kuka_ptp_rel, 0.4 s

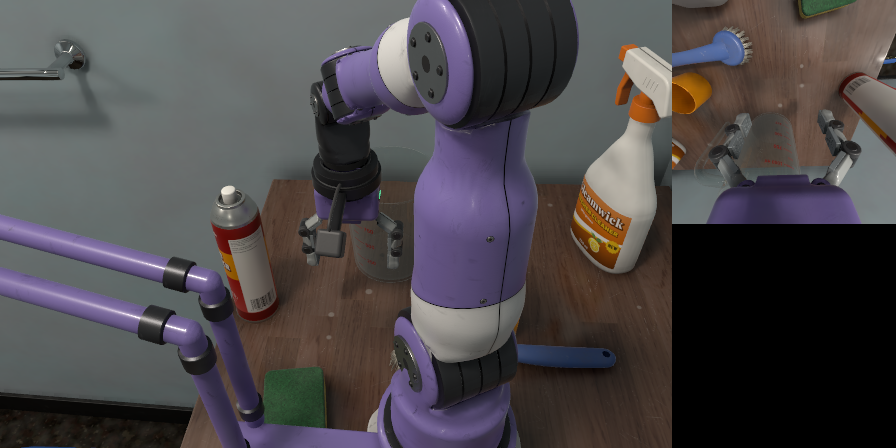R joints -28 -6 133 0 53 28, 188 101 101, 0 0 -100, 0 100 0, 78. Camera -255 30 556, 74 14 -66, 13 -99 -8

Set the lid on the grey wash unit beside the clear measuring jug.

PTP_REL {A1 22.07, A2 -6.11, A3 5.84, A4 -0.37, A5 0.20, A6 -21.78}
GRIP(82.0)
